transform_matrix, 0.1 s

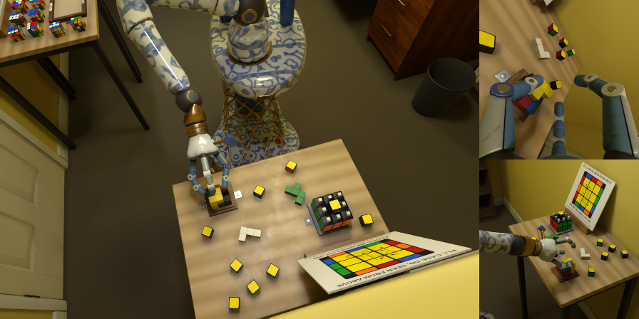R 568 -157 113, 86 14 -49, 38 -82 42, 56, tips 0 -36 147, 31 18 146, -31 18 147. Camera 899 -56 879, -47 -2 -88, 9 99 -7
matrix: 0.341 0.380 0.860 0.568 0.551 -0.822 0.145 -0.157 0.762 0.424 -0.490 0.113; gripper: 0.056; thumb: 0.000 -0.036 0.147; index: 0.031 0.018 0.146; middle: -0.031 0.018 0.147

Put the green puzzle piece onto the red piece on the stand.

matrix: 0.416 0.342 0.843 0.568 0.516 -0.852 0.091 -0.129 0.749 0.397 -0.531 0.129; gripper: 0.079; thumb: 0.000 -0.048 0.147; index: 0.042 0.024 0.146; middle: -0.042 0.024 0.147
